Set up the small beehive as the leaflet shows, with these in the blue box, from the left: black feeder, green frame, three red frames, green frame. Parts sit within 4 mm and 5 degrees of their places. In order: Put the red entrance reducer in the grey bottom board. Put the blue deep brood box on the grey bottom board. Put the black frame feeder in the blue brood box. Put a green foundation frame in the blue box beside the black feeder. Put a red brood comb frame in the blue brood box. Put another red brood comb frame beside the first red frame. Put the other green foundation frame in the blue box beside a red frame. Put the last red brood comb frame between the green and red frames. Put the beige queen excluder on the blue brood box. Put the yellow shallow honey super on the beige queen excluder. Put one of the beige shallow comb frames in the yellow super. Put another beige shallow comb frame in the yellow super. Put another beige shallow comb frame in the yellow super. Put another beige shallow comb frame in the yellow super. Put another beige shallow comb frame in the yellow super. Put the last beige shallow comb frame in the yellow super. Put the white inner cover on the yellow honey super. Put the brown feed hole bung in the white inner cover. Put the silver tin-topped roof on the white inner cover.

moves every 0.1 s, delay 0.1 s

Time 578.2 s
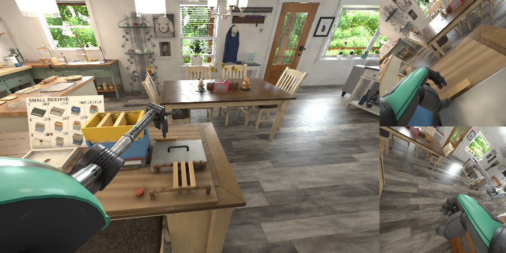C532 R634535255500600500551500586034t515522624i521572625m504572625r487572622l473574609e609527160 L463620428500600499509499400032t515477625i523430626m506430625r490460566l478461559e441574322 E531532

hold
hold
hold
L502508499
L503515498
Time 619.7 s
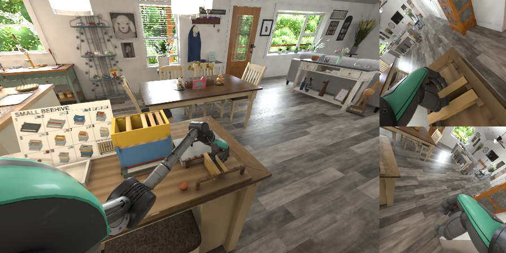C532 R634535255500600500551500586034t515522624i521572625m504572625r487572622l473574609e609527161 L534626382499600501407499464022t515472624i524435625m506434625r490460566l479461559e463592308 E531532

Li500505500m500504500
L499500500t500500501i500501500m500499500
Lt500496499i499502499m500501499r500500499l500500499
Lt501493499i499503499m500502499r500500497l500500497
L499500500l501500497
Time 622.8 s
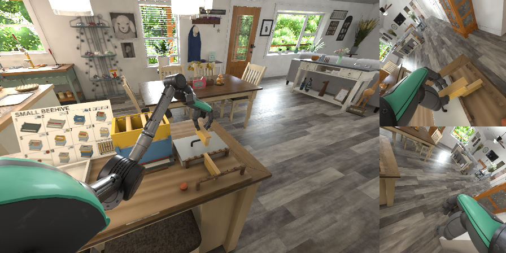C532 R634535255500600500551500586034t515522624i521572625m504572625r487572622l473574609e609527160 L508579386499600501407500464016t515470624i524439626m506438625r490457556l478459551e453579320 E531532

L460467509
L460468509e475477512
L458471509e464473510
L454476510e460472506
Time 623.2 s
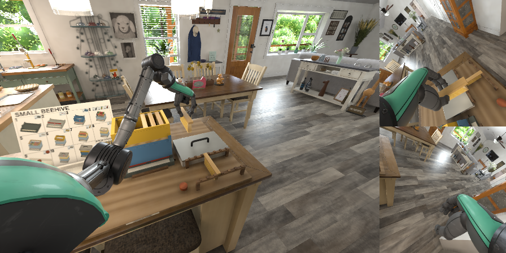C532 R634535255500600500551500586034t515522624i521572625m504572625r487572622l473574609e608527161 L490566390499600500407499464016t515470624i524439626m506438625r490457556l478459551e442569324 E531532

L451485511e467478502
L450495511
L450502511
L450505512
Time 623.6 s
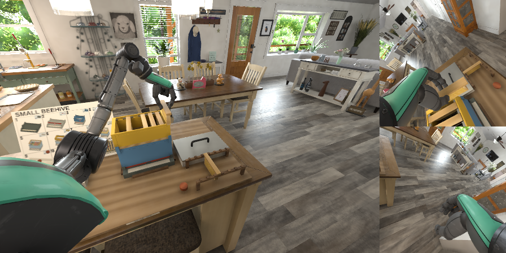C532 R634535255500600500551500586034t515522624i521572625m504572625r487572622l473574609e609527161 L469563395499600500407500464016t515470624i524439626m506438625r490457556l478459551e430563324 E531532

L449506512
L450506511
L452506510
L457505509
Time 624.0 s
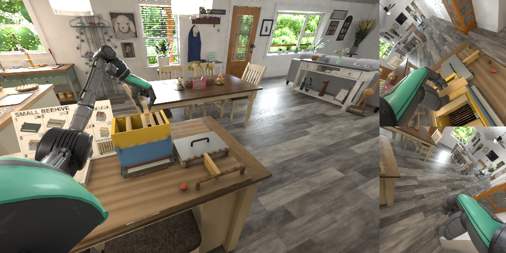C532 R634535255500600500551500586034t515522624i521572625m504572625r487572622l473574609e609527160 L447565400500600500407500464016t515470624i524439626m506438625r490457556l478459551e423558322 E531532

L469504507
L481502505
L492501502
hold
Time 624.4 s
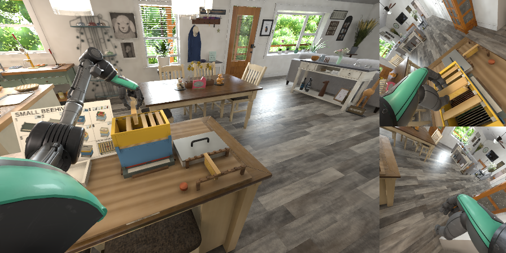C532 R634535255500600500551500586034t515522624i521572625m504572625r487572622l473574609e609527160 L437567402500600500407500463016t515470624i524439626m506438625r490457556l478459551e421555322 E531532

hold
L500499500
hold
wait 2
L501505500500499500500
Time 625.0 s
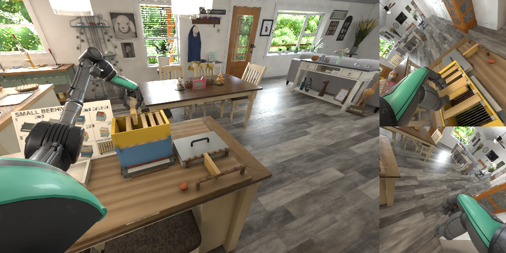C532 R634535255500600500551500586034t515522624i521572625m504572625r487572622l473574609e609527160 L437567402499600500407499463016t515470624i524439626m506438625r490457556l478459551e421555322 E531532

L501512501500497500500
L500520501
L500526501
L500527501
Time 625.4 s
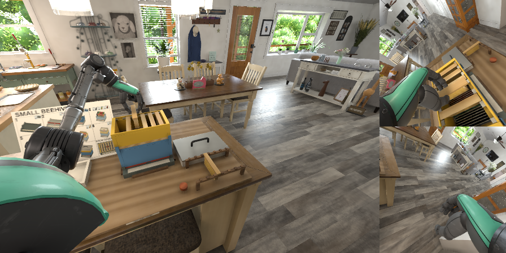C532 R634535255500600500551500586034t515522624i521572625m504572625r487572622l473574609e609527161 L437575402499600500408499461016t515470624i524439626m506438625r490457556l478459551e420559320 E531532

L500523500
L500517499
L500511499t502492498i499504499
L500505500
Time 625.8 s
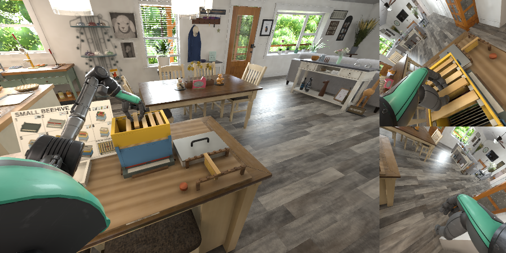C532 R634535255500600500551500586034t515522624i521572625m504572625r487572622l473574609e609527160 L437583402499600500408499461016t515470624i524439626m506438625r490457556l478459551e419563318 E531532

hold
hold
hold
hold
L500500500498501499500
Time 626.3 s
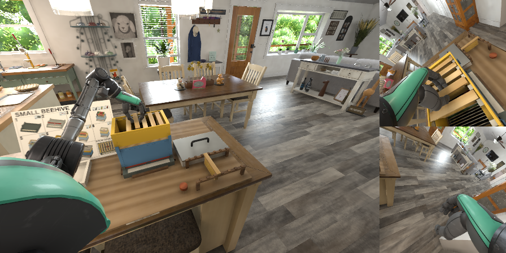C532 R634535255500600500551500586034t515522624i521572625m504572625r487572622l473574609e609527160 L437583402499600500408499461016t516470624i524438626m506438625r490457556l478459551e420563318 E531532

L500500500496501498500
L500499500497501499500
hold
L500500500
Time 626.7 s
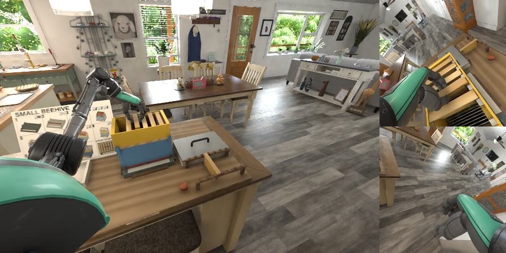C532 R634535255500600500551500586034t515522624i521572625m504572625r487572622l473574609e609527160 L437583402501600496407499462016t516470624i524438626m506438625r490457556l478459551e421561320 E531532

hold
hold
hold
Lt500496499i500502500m500501500
Lt501500500i500501500m500501500
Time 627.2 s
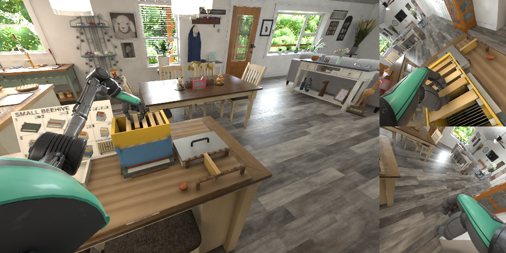C532 R634535255500600500551500586034t515522624i521572625m504572625r487572622l473574609e609527160 L437584402501600496407499462016t516470624i524438626m506438625r490457556l478459551e421561320 E531532

Lt500501500i500499500m500499500
Lt500502500i500498500m500498500
Lt500502500i500497500m500497500
Lt500503500i500497500m500497500
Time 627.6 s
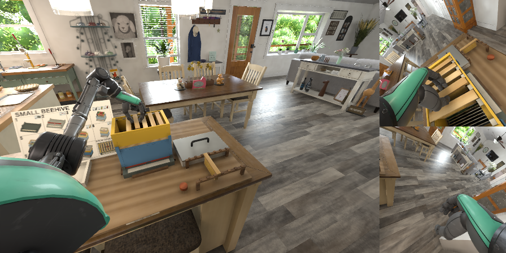C532 R634535255500600500551500586034t515522624i521572625m504572625r487572622l473574609e609527161 L437583402501600496407499462021t516472624i524436626m506436625r490457556l478459551e421561320 E531532

Lt500501500i500496500r500501502l500501502
Li500497499l501502503
Lm500499500
Lr500500502l501501502
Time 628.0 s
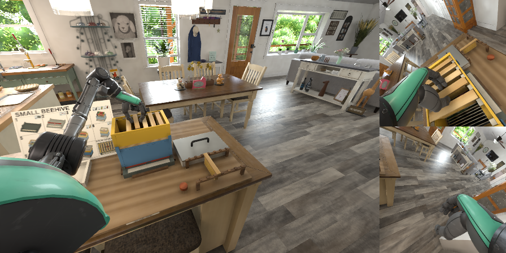C532 R634535255500600500551500586034t515522624i521572625m504572625r487572622l473574609e609527161 L437583402501600496407499462024t516473624i524433625m506434625r490458558l478460553e421561320 E531532

hold
Lr500500502l500500501
L500499500
Lr500501501
L500499500
L500498500r500501503l501500502
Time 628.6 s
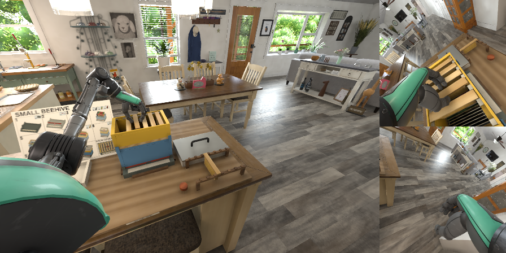C532 R634535255500600500551500586034t515522624i521572625m504572625r487572622l473574609e609527161 L437583402501600496407499462025t516473624i524432625m506434625r490459560l478461555e421561320 E531532

L500492500t499500500i500501500r500501504
L500484500r500501504
L500480500r500500502l500500502
L500482499r500500502
